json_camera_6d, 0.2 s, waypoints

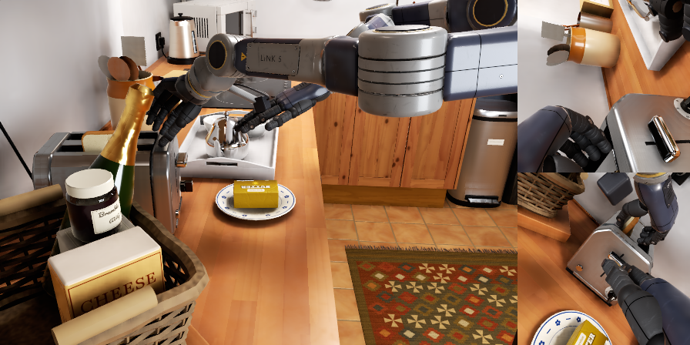R 60 -61 938, -16 90 41, -97 -7 -22, 30, tips 56 104 75, 27 144 96, 4 153 102, -17 144 98, -40 121 88. L -182 -74 873, -62 75 24, 24 47 -85, 44, tips 15 -17 124, 21 -76 125, 4 -76 125, -12 -77 122, -28 -79 109. Camera 519, 1 -90 -43
{"right": {"position": [0.060, -0.061, 0.938], "rotation": [0.167, 0.430, -0.887, -0.973, -0.070, -0.218], "gripper": 0.030, "thumb": [0.056, 0.104, 0.075], "index": [0.027, 0.144, 0.096], "middle": [0.004, 0.153, 0.102], "ring": [-0.017, 0.144, 0.098], "little": [-0.040, 0.121, 0.088]}, "left": {"position": [-0.182, -0.074, 0.873], "rotation": [0.752, 0.466, 0.467, 0.237, 0.470, -0.850], "gripper": 0.044, "thumb": [0.015, -0.017, 0.124], "index": [0.021, -0.076, 0.125], "middle": [0.004, -0.076, 0.125], "ring": [-0.012, -0.077, 0.122], "little": [-0.028, -0.079, 0.109]}}

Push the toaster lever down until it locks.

{"right": {"position": [0.015, -0.048, 0.936], "rotation": [0.167, 0.431, -0.887, -0.973, -0.071, -0.218], "gripper": 0.030, "thumb": [0.057, 0.104, 0.075], "index": [0.027, 0.144, 0.097], "middle": [0.004, 0.153, 0.102], "ring": [-0.017, 0.145, 0.098], "little": [-0.040, 0.123, 0.085]}, "left": {"position": [-0.183, -0.066, 0.877], "rotation": [0.751, 0.467, 0.466, 0.236, 0.469, -0.851], "gripper": 0.044, "thumb": [0.015, -0.017, 0.124], "index": [0.021, -0.077, 0.125], "middle": [0.004, -0.076, 0.125], "ring": [-0.012, -0.077, 0.122], "little": [-0.028, -0.079, 0.109]}}
